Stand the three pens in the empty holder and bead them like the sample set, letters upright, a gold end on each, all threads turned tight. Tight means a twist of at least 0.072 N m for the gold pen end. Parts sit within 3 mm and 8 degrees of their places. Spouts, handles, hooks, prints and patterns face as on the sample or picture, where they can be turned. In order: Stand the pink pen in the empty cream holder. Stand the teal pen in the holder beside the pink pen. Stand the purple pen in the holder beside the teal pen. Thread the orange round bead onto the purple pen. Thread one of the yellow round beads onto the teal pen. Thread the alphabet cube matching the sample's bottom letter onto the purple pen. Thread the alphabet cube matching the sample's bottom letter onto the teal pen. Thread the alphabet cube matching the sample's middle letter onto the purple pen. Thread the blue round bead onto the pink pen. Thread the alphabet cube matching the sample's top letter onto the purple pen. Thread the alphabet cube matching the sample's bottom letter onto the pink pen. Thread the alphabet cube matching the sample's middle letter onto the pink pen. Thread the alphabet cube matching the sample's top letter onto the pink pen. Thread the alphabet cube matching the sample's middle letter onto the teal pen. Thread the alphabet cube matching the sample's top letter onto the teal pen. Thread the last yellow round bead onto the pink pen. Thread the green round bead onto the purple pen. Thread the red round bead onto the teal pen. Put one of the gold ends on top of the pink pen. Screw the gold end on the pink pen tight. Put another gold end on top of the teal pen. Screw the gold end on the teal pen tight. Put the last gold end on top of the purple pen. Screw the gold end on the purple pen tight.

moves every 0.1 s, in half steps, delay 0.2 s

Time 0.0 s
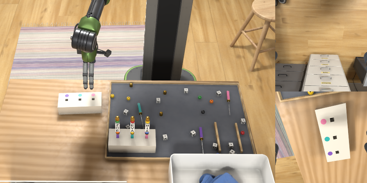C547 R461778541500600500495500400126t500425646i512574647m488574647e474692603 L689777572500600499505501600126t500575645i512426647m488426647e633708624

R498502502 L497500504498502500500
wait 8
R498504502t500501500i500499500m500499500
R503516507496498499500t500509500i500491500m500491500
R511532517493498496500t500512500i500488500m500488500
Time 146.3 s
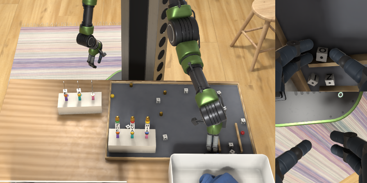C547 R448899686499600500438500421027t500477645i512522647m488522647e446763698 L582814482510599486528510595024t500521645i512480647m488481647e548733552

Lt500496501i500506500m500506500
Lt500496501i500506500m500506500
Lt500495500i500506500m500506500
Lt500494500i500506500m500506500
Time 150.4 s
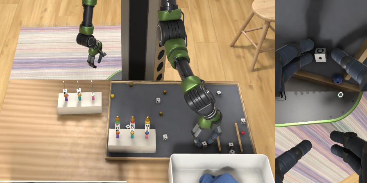C547 R448899686499600500438500421027t500477645i512522647m488522647e446763698 L573814485493599486598509518027t500524645i512481646m488480647e540751574

L499504494513480495500
L500504492517476495500t500501501
L500504492517476495500
L499504494513480497500t500500501
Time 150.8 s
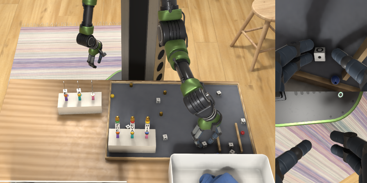C547 R448899686499600500438500421027t500477645i512522647m488522647e446763698 L574814485496599490596506526027t500525646i512481646m488480647e540748570

L500502498509486498500t500499500
L500502500504492499500
Lt500498500
Lt500498500
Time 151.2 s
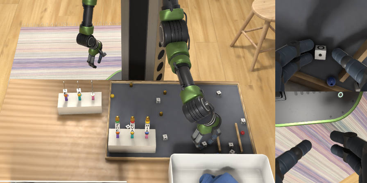C547 R448899686499600500438500421027t500477645i512522647m488522647e446763698 L574814484500600499592501539027t500525646i512481646m488480647e541742561

L500502502500500500500t500495500i500503501m500505500
Lt500493500i500504501
Li500504500m500506499
Lt500493500i500506500m500506500
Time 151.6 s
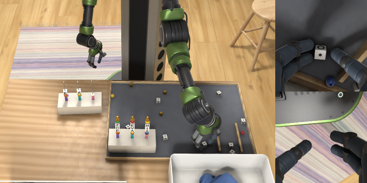C547 R448899686499600500438500421027t500477645i512522647m488522647e446763698 L574814484500600500592500540025t500523646i512481646m488481647e541741560

Lt500493500i500506500m500505500
Lt500493499i500505500m500505500
Lt500497498i500502499m500501499
Lt500494497i500504498m500504498
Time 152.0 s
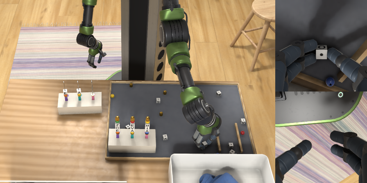C547 R448899686499600500438500421027t500477645i512522647m488522647e446763698 L574814484500600500592500540013t500517646i512486647m488487647e541741559

Lt500491496i500506497m500506497
Lt500490496i500507497m500507497
hold
hold
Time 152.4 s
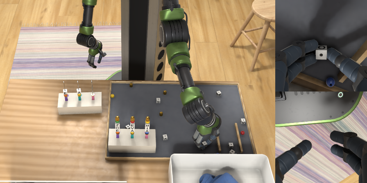C547 R448899686499600500438500421027t500477645i512522647m488522647e446763698 L574814483500600500592500540011t500515646i512487647m488488647e541741559

hold
hold
L500484502
L493468503500502500500
L469456510500512500500
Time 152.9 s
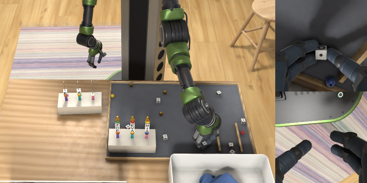C547 R448899686499600500438500421027t500477645i512522647m488522647e446763698 L574814484500600500592500540010t500515645i512487647m488488646e541741559

L438454522500524500500
L409458532500534500500
L394462537500540500500
L388466538500542500500
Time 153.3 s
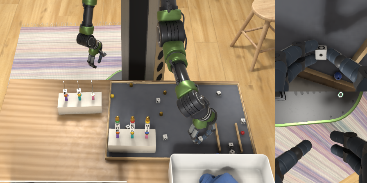C547 R448899686499600500438500421027t500477645i512522647m488522647e446763698 L567807485500600500595500531010t500515645i512487647m488488646e538745564

L386468537500542500500
L386470537500542500500
L386470539500542500500
L386470539502542502500
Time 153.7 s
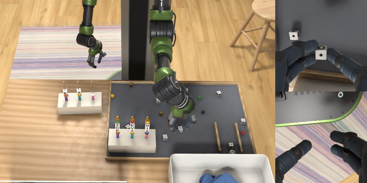C547 R448899686499600500438500421027t500477645i512522647m488522647e446763698 L547800492500600500600500506010t500515645i512487647m488488646e530753576

L386468539502540502500
L386468537500540502500
L386470537500542500500
L386470537500542500500
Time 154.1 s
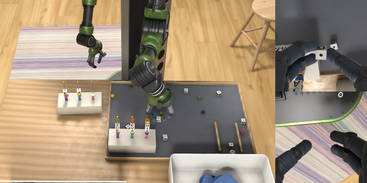C547 R448899686499600500438500421027t500477645i512522647m488522647e446763698 L526794499500600500598500480010t500515645i512487647m488488646e524757585

L388468538502542500500
L388468538502542502500
L388470538500542502500
L386470537500540502500
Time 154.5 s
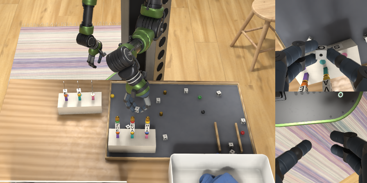C547 R448899686499600500438500421027t500477645i512522647m488522647e446763698 L505788506501600500589499455010t500515645i512487647m488488646e519758591

L386470537500540500500
L386468537502542500500
L388468538502542500500
L388468538500542502500t500492497i500507497m500507497
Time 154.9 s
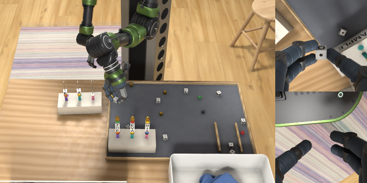C547 R448899686499600500438500421027t500477645i512522647m488522647e446763698 L484783513501600500574499433010t500515645i512487647m488488646e514758593

L388468536500540502500
L388470538500542502500
L386468537500542502500
L386468537500542502500
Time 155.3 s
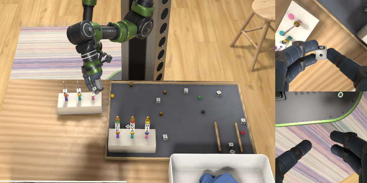C547 R448899686499600500438500421027t500477645i512522647m488522647e446763698 L464777520501600500554499416010t500515645i512487646m488488646e507757594

L388470536502540500500
L393474535502540500500
L401482532500536500500
L430502524500530502500
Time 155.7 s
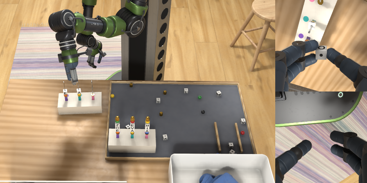C547 R448899686499600500438500421027t500477645i512522647m488522647e446763698 L443771526501600500531500405010t500515645i512487646m488488646e498754593

L462520515500520502500
L486522507500512502500
hold
hold
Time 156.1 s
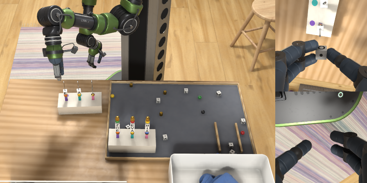C547 R448899686499600500438500421027t500477645i512522647m488522647e446763698 L431771530501600500514500401010t500515645i512487646m488488646e492752593

hold
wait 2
L504500501
L506502499
hold
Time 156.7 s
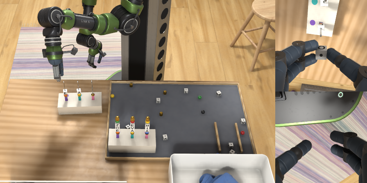C547 R448899686499600500438500421027t500477645i512522647m488522647e446763698 L430772531500600500512500401010t500515645i512487646m488488646e493752594

hold
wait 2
L505504503
L509506504
L511508506
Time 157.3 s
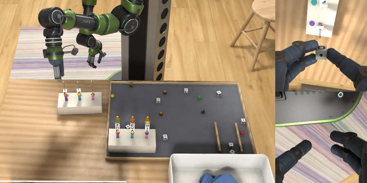C547 R448899686499600500438500421027t500477645i512522647m488522647e446763698 L431772530500600500512500401010t500515645i512487646m488488646e493752594

L511508506502498500500
L511510506
L511510504
L511510504
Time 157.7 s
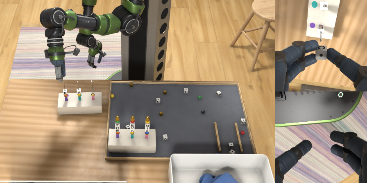C547 R448899686499600500438500421027t500477645i512522647m488522647e446763698 L432773531500600500513500401010t500515645i512487646m488488646e495753595

L509510504
L507510504
L504512503
L502510500
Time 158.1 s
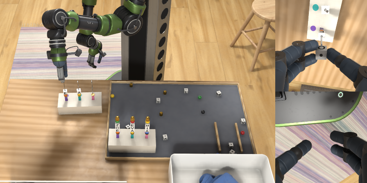C547 R448899686499600500438500421027t500477645i512522647m488522647e446763698 L434775532500600500513500401010t500515645i512487646m488488646e496754595

L502510500
L502510500
L502510502
hold
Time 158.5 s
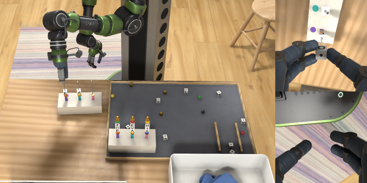C547 R448899686499600500438500421027t500477645i512522647m488522647e446763698 L434777532500600501513501401010t500515645i512487646m488488646e497754596

hold
hold
L502518500
L502536500
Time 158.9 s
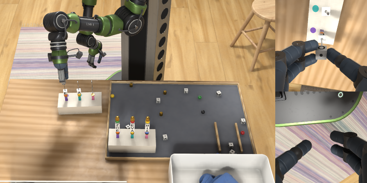C547 R448899686499600500438500421027t500477645i512522647m488522647e446763698 L434778532500600501513501401010t500515645i512487646m488488646e497754596

L502550500
L502550502
L502544502
L502534502t500495499i500506498m500506498
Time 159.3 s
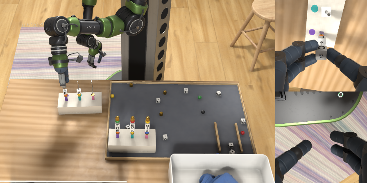C547 R448899686499600500438500421027t500477645i512522647m488522647e446763698 L434784532500600501513501401010t500515645i512487646m488488646e498755597

L502520500t500498499i500502499m500502499
Lt500501500i500499500m500499500
Lt500502500i500498500m500498500
L502502502t500503500i500496500m500496500
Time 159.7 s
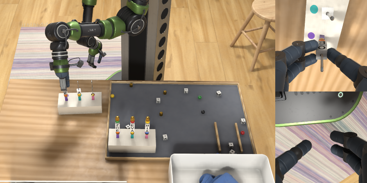C547 R448899686499600500438500421027t500477645i512522647m488522647e446763698 L434789532500600501513501401011t500516646i512487646m488488646e500756598

Lt500504500i500496500m500496500
Lt500504500i500495500m500494500
Li500496500
hold
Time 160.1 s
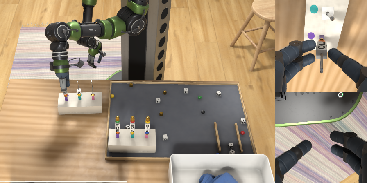C547 R448899686499600500438500421027t500477645i512522647m488522647e446763698 L434790532500600501513501401019t500519646i512483646m488484646e500756598

hold
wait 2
L502484500
L502464500
L502438500
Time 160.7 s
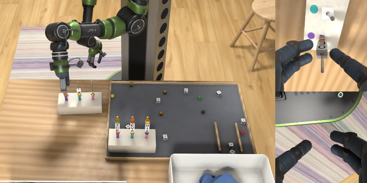C547 R448899686499600500438500421027t500477645i512522647m488522647e446763698 L434790532500600501513501401024t500522646i512480646m488480646e500756598

L504420501t500499500
L513412497500494500500t500496499i500502500m500502500
L531420490500488500500t500498500
L562452476500482500500t500497499
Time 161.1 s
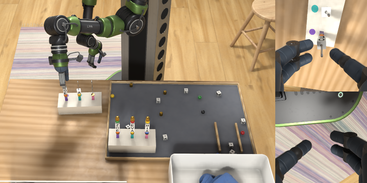C547 R448899686499600500438500421027t500477645i512522647m488522647e446763698 L434780532500600500513500401024t500521646i512480646m488480646e498755597

L593486464500478498500t500501500
L615510459500476498500t500501500
L620520456500476500500
L621524458500474500500
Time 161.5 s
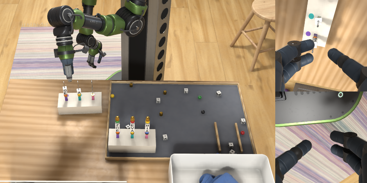C547 R448899686499600500438500421027t500477645i512522647m488522647e446763698 L444770528500600500523500403020t500519645i512482646m488482646e499754594

L619524458500474500500
L619524458498474498500
L620524456498476498500
L620524456498476498500
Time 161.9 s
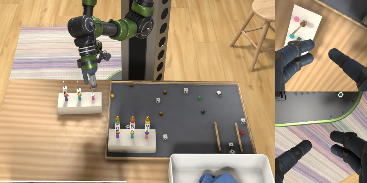C547 R448899686499600500438500421027t500477645i512522647m488522647e446763698 L465773520499600501538501408021t500520645i512482646m488482646e508757594

L620524456500476500500
L617526457500474500500
L617524457498474500500
L617524457498474498500
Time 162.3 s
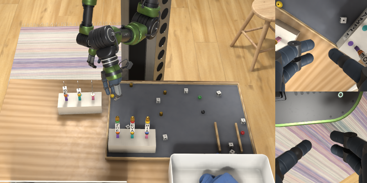C547 R448899686499600500438500421027t500477645i512522647m488522647e446763698 L487777511500600501552501414021t500520645i512482646m488482646e516759594

L619524458498476498500
L619524458500476498500
L617522457498476500500
L617522457498476500500
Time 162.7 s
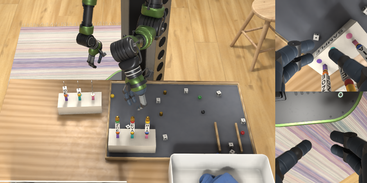C547 R448899686499600500438500421027t500477645i512522647m488522647e446763698 L508782502500600501565501424021t500520645i512482646m488482646e521759592

L617524457498476500500
L619524458500474498500
L617524457500474498500
L618522455498474498500
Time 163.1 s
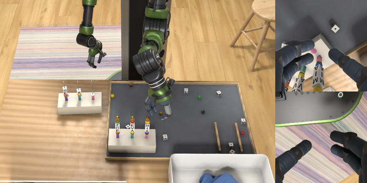C547 R448899686499600500438500421027t500477645i512522647m488522647e446763698 L530786494499600500576501435021t500520645i512482646m488482646e526757587

L617522457498476500500
L619522458498476500500
L619522458498476500500
L617522457498474498500
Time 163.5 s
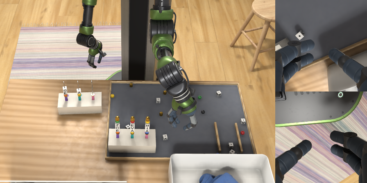C547 R448899686499600500438500421027t500477645i512522647m488522647e446763698 L551790485500600501585501448021t500520645i512482646m488482646e532754578

L615524459498474498500
L608528461498476498500
L597532465498478498500
L566538477498484500500
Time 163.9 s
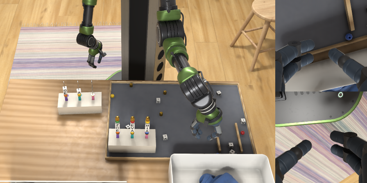C547 R448899686499600500438500421027t500477645i512522647m488522647e446763698 L572795477500600500593501462021t500520645i512482646m488482646e540747568

L533538489
L510528500498496500500
hold
hold
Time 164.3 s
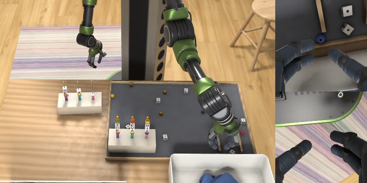C547 R448899686499600500438500421027t500477645i512522647m488522647e446763698 L586801471499600500596501472021t500520645i512482646m488482646e546740559

hold
hold
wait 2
L498500502
hold
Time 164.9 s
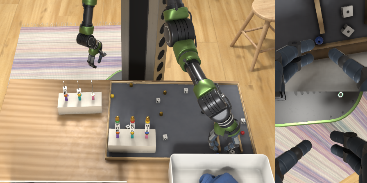C547 R448899686499600500438500421027t500477645i512522647m488522647e446763698 L586803471500600500596500473021t500520645i512482646m488482646e546740559

hold
hold
L498514508500502500500
L497530514502504498500t500497499i500503499m500502499
L497546516502504498500t500501500i500499500m500499500
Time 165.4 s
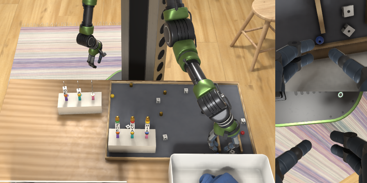C547 R448899686499600500438500421027t500477645i512522647m488522647e446763698 L586803471500600500596500473021t500520645i512482646m488482646e546740559

L498550510500504500500t500497500i500502500m500502500
L499544506t500496499i500503500m500503500
L502532502i500503499
L502518502t500501501i500499501m500499501
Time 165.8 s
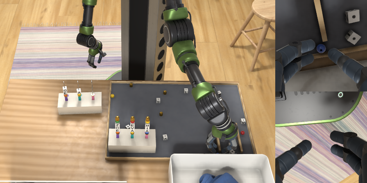C547 R448899686499600500438500421027t500477645i512522647m488522647e446763698 L585810473500600501596500471020t500519645i512483646m488482646e546740560

Lt500503501i500498501m500498501
L500502502
Lt500497500i500504500m500504500
Li500506500m500505500
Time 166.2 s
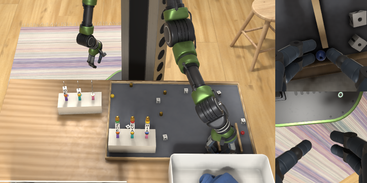C547 R448899686499600500438500421027t500477645i512522647m488522647e446763698 L586814473500600500596500470017t500517645i512484647m488483647e546740560

Lt500496500m500505500
Lt500496500i500506500m500505500
Lt500501500i500506500m500501500
Lt500501500i500506500
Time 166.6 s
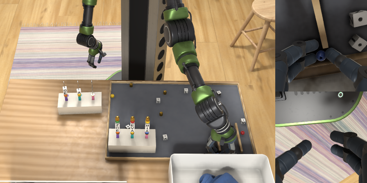C547 R448899686499600500438500421027t500477645i512522647m488522647e446763698 L586814473500600500596500470010t500515645i512488647m488487647e546740559

Lt500499499i500501499m500502499
Lt500494498i500502498m500505498
Lt500493498i500502498
Lm500505498
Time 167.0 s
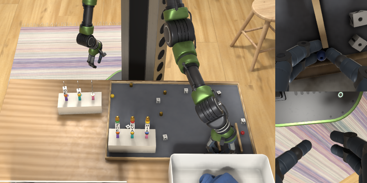C547 R448899686499600500438500421027t500477645i512522647m488522647e446763698 L586814473500600500596500470008t500515645i512493647m488488647e546740559

L498500502m500506498
L491500502
L485500503t500497499
L479500504
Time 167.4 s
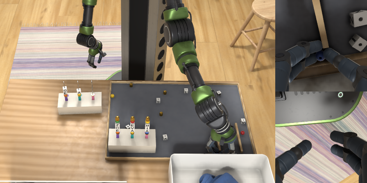C547 R448899686499600500438500421027t500477645i512522647m488522647e446763698 L585814473500600500596500470004t500512645i512494645m488487647e546740559

L479500504
L478500506
L480500506
L480500508
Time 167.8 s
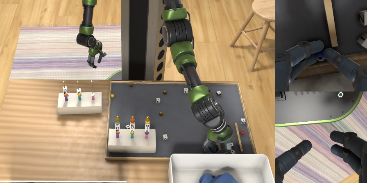C547 R448899686499600500438500421027t500477645i512522647m488522647e446763698 L582814473500600500596500470004t500512645i512495645m488487647e544741560

L482500508
L482500508
L484500509t500498499m500505498
Lt500499500m500502500
